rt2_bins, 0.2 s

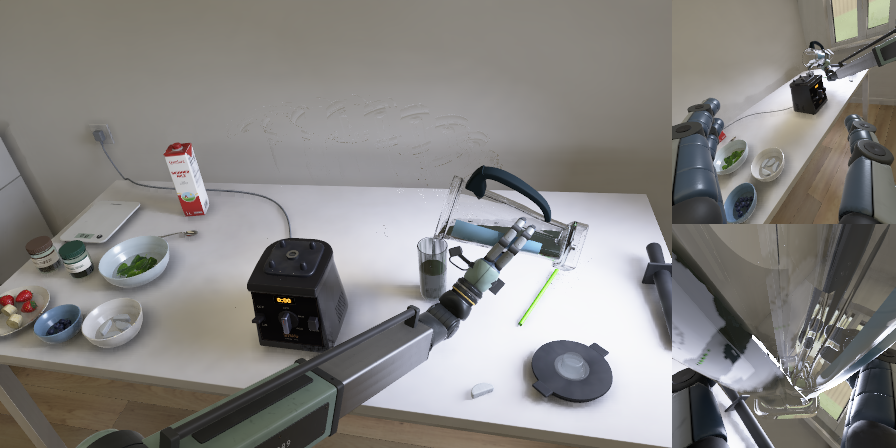R 250 -966 210, -1 -83 55, -58 45 68, 84, tips 0 -52 145, 12 51 146, -12 47 146. L 592 35 340, -3 -100 -7, -93 5 -37, 126, tips 0 75 145, 12 -74 147, -12 -74 147. Camera -348 -265 881, 74 -36 -57, -51 -85 -12

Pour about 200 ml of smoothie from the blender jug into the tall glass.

0 126 127 119 139 116 128 114 128 128 128 128 128 128 128 128 128 128 128 128 128 128 128 0 128 128 128 128 128 128 128 128 128
